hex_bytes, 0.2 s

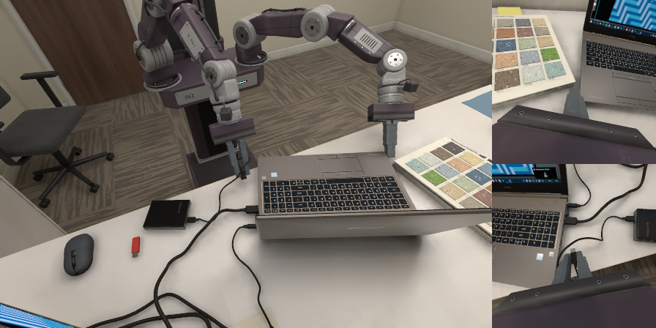R -51 508 478, 14 89 -44, -95 0 -31, 15. L 381 533 541, -6 71 -70, -100 0 9, 0. Camera 555, -6 71 70, 100 8 0

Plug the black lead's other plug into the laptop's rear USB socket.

8948608348FD7BF60BFF0801801800800800800FFF
